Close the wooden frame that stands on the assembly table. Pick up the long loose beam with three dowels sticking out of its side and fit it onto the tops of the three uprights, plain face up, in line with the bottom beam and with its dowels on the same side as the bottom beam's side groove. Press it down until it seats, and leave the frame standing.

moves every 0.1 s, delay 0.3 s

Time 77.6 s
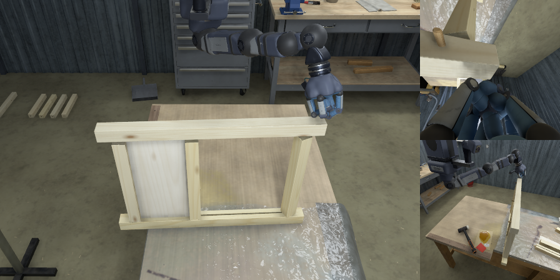C539 R578657460524587456584459464000t500505571i488504567m510481606r516498590e527627536

R500517499i515501459m495522419r469504427
R500523499t500475570i516501459m496521420r471504429
R501527499t500477569i519502459m497524419r472504428
R501529498t500472571i518501461m496522419r469504428
R501531497t500473571i520502460m497521420r470505427
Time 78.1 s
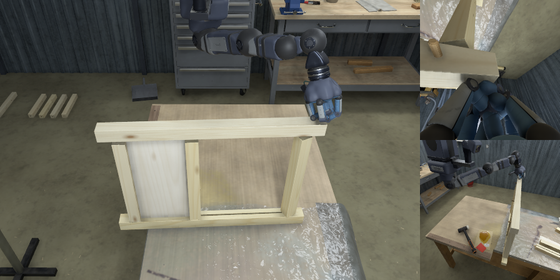C539 R579659460524587457584460464000t500505571i488504567m510481606r516498590e526627535

R501532495t500468572i518502462m497523418r472505429
R501534493t500470571i517501461r474505427
R501534492t500465572i519502460m496521419r469505428
R498502502500500500500t500460573i517501461m497521419r471505429
Rt500462572i515501459m497523418r472505429
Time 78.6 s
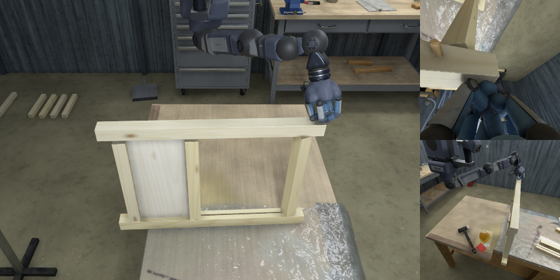C539 R578662462521589459585463464000t500508572i488504568m510481606r516498590e527628535

Rt500466570i516501459m496521419r469505428
R502500494t500481560i519501459m497520419r470505427
Ri518501460r472505429
Rt500482562i520502460m497523418r474505427
Rt500477568i518502463m496521419r469505428
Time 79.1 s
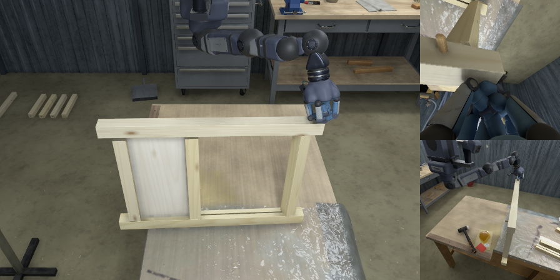C539 R577662463520589460586464463000t500509573i488504569m510481605r516498590e527628535

Rt500480568i518501463m497520419r472505429
Rt500475571i517502464
R501501499t500477570i517501464m497523418r469505428
R502501497500500499500t500471572i515502462m496521419r470505427
R502500495500500498500t500468573i516501462m497520419r472505429
